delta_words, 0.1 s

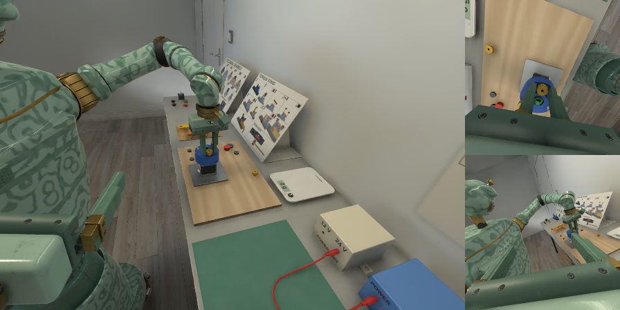R -189 166 186, -11 7 99, 99 13 10, 110. L -59 365 582, 1 100 1, -92 1 -39, 25. Camera 1322, 3 55 84, 100 -5 0

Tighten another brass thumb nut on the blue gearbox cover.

R right 0 L right 1 ccw 28
